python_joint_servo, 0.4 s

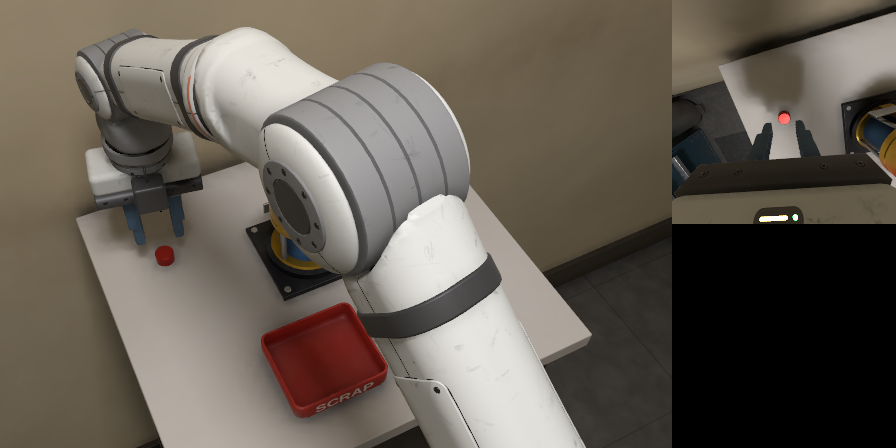R joints -12 44 77 0 59 21, 687 132 58, 0 0 -100, -16 -99 0, 33. Torso joints 368. Camera 92 220 763, 56 -30 -77, -44 -90 3
arm.servo_j([-0.208, 0.763, 1.351, -0.002, 1.027, 0.367])
arm.gripper.move(0.033)
torso.move(0.368)

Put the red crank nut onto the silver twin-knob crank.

arm.servo_j([-0.207, 0.775, 1.361, -0.002, 1.004, 0.252])
